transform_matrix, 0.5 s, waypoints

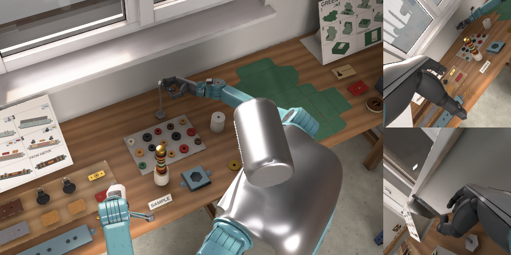R 633 -311 137, 33 94 0, 94 -33 0, 10, tips 17 29 106, 18 65 107, 6 43 73. L 383 271 354, 0 0 -100, -71 70 0, 96, tips 15 12 123, 21 -106 124, 4 -106 125. Base. Camera -52 675 1558, 29 -51 -81, -84 -54 4
right matrix: 0.001 0.943 0.333 0.633 0.003 -0.333 0.943 -0.311 1.000 0.000 -0.003 0.137; gripper: 0.010; thumb: 0.017 0.029 0.106; index: 0.018 0.065 0.107; middle: 0.006 0.043 0.073
left matrix: -0.702 -0.712 0.001 0.383 -0.712 0.702 0.005 0.271 -0.004 0.002 -1.000 0.354; gripper: 0.096; thumb: 0.015 0.012 0.123; index: 0.021 -0.106 0.124; middle: 0.004 -0.106 0.125
base: 0.000 0.000 0.000

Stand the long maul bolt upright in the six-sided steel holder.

right matrix: 0.002 0.943 0.334 0.645 0.006 -0.334 0.943 -0.282 1.000 0.000 -0.006 0.129; gripper: 0.013; thumb: 0.018 0.027 0.107; index: 0.018 0.067 0.108; middle: 0.006 0.043 0.074
left matrix: -0.702 -0.712 0.001 0.383 -0.712 0.702 0.004 0.271 -0.004 0.002 -1.000 0.354
